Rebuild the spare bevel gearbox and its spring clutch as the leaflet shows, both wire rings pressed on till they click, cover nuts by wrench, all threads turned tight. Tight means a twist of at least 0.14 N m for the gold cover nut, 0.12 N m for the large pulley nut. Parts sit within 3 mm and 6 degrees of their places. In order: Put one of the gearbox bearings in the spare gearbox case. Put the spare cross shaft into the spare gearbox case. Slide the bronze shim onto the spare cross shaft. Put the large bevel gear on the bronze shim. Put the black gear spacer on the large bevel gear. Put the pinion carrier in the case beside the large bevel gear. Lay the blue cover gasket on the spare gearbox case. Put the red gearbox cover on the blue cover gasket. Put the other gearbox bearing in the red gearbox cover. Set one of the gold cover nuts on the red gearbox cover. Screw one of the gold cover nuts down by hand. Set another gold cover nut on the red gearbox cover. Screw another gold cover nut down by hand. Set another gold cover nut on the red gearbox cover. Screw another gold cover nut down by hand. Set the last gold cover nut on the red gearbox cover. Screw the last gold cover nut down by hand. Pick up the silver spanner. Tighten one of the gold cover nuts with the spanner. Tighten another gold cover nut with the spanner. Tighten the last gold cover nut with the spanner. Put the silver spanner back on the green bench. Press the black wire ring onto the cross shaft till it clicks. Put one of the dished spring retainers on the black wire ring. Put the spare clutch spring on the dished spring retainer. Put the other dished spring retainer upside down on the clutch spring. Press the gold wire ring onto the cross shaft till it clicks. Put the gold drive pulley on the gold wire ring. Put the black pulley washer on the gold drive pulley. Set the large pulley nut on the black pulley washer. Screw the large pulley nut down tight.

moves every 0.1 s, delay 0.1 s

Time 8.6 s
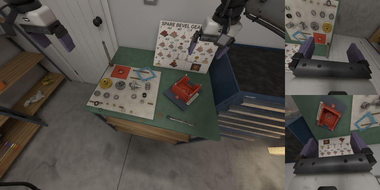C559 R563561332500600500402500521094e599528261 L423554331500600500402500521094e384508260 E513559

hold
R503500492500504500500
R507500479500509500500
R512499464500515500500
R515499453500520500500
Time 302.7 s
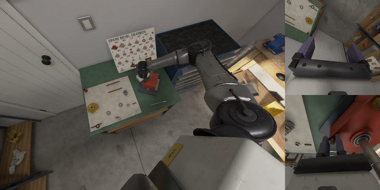C568 R502679348500600500567500574020e574594342 L373553221500600500429500430094e412507149 E455568

R500500500500447500500
R500500500500448500500e497494502
R501500500500448500500
R500499500500447500500
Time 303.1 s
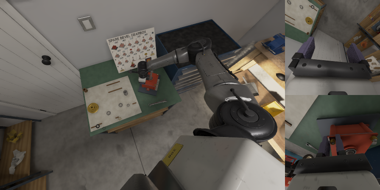C568 R502679348500600500497500600020e573592343 L373553221500600500429500430094e412507149 E455568

R500500500500447500500
R499500500500447500500e496493502
R500500500500448500500
R500500500500448500500
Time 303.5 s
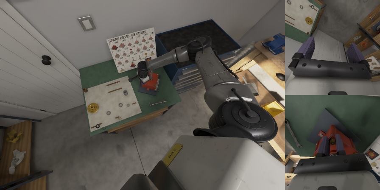C568 R502679348500600500429500570020e571590344 L373553221500600500429500430094e412507149 E455568

R500500500499447500500
R500500500499447500500
R500500501500448500500
R500500500500447500500e496493502
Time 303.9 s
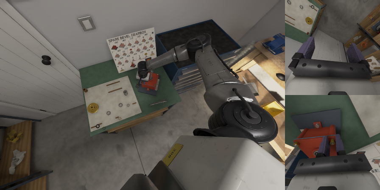C568 R502679348500600500400500502020e571589344 L373553221500600500429500430094e412507149 E455568

R500500500500447500500
R500500500500451500500
R500500500500469500500
R500500500500487500500
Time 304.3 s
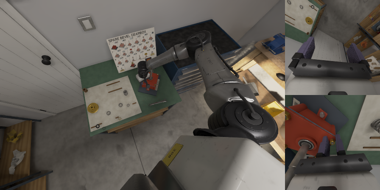C568 R502679348500600500423500436020e569586344 L373553221500600500429500430094e412507149 E455568

hold
R500500500500500500487
R500500500
hold
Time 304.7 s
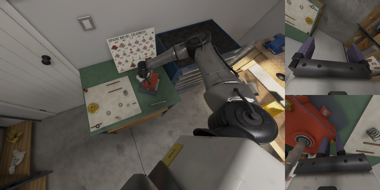C568 R502679348500600500426500432020e569586344 L373553221500600500429500430094e412507149 E455568

hold
hold
hold
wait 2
R500500499500522500500
